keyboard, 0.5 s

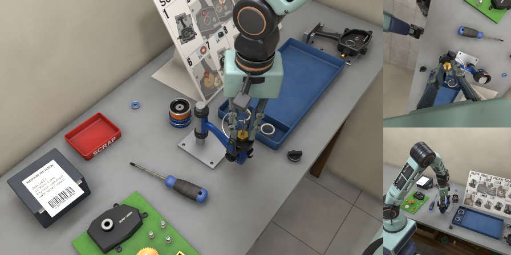R 96 599 473, 0 100 0, -100 0 5, 22. Base. Camera 746, -1 78 62, 100 2 0

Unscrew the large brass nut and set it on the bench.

> f1 e9 z15
